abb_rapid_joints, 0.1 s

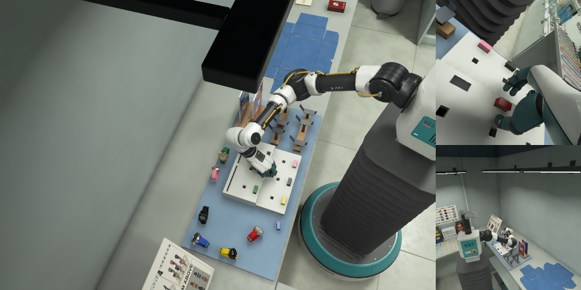R joints 2 57 94 95 -97 -99, 327 -419 76, 6 2 -100, -26 97 1, 44, tips 15 17 124, 24 76 125, 6 76 125, -10 40 65, -21 39 59. Torso joints 450. Base. Camera 870 -93 1397, -34 -36 -87, -63 77 -7
MoveAbsJ [2.0,57.3,93.9,94.9,-97.2,-98.9], vmax, fine, tool0;
g_MoveTo 44.3;
Set_thumb [15.5,17.0,124.4];
Set_index [23.9,76.5,125.0];
Set_middle [6.0,76.1,125.4];
Set_ring [-10.0,39.9,64.8];
Set_little [-21.0,38.6,59.0];
Set_torso [450.3];
Set_base [0.0,0.0,0.0];

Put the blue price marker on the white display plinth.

MoveAbsJ [2.3,58.6,96.3,96.1,-95.7,-94.3], vmax, fine, tool0;
g_MoveTo 44.0;
Set_thumb [15.6,17.1,124.4];
Set_index [24.0,76.5,125.0];
Set_middle [5.9,76.2,125.3];
Set_ring [-10.0,39.7,66.1];
Set_little [-20.6,38.6,59.4];
